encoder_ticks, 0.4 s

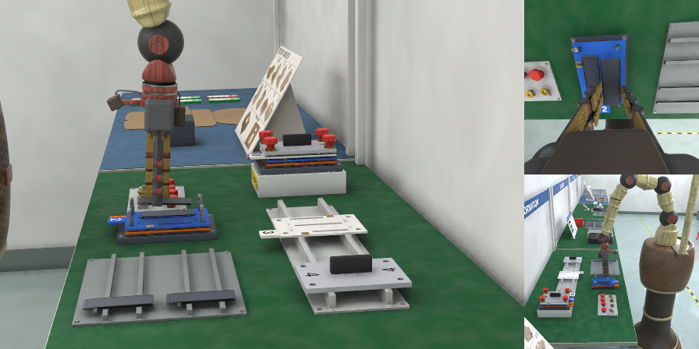R joints -2 20 53 93 8 19 -5, 463 30 889, -7 4 -100, -1 -100 -4, 37. Torso joints 385. Base. Camera 469 -1563 1277, 12 97 -22, 99 -12 -2
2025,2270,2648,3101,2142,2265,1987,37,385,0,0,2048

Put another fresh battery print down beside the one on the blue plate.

2017,2307,2663,3070,2174,2244,1962,29,385,0,0,2048
